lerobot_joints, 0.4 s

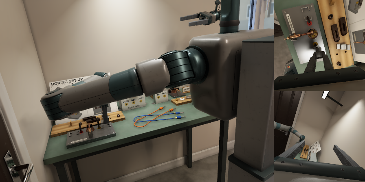R joints 58 40 7 111 -71 82 -25, 549 -245 562, 34 94 -7, 91 -30 28, 128. L joints 65 63 -71 114 -108 88 123, 554 378 60, 12 3 -99, 95 -28 10, 25. Torso joints 740. Base. Camera -408 618 546, 85 -41 -32, -46 -88 -10
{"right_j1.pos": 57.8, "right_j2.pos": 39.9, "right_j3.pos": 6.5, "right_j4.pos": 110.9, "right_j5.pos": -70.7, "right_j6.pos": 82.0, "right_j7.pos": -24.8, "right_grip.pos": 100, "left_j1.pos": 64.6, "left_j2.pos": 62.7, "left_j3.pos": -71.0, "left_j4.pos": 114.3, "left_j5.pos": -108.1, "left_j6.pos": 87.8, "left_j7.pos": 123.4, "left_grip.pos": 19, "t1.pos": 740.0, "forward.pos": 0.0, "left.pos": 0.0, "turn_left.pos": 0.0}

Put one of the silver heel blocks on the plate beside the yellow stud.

{"right_j1.pos": 57.8, "right_j2.pos": 39.9, "right_j3.pos": 6.5, "right_j4.pos": 110.9, "right_j5.pos": -70.7, "right_j6.pos": 82.0, "right_j7.pos": -24.8, "right_grip.pos": 100, "left_j1.pos": 63.4, "left_j2.pos": 62.9, "left_j3.pos": -71.0, "left_j4.pos": 114.4, "left_j5.pos": -109.2, "left_j6.pos": 87.7, "left_j7.pos": 129.4, "left_grip.pos": 0, "t1.pos": 740.1, "forward.pos": 0.1, "left.pos": 0.0, "turn_left.pos": 0.0}
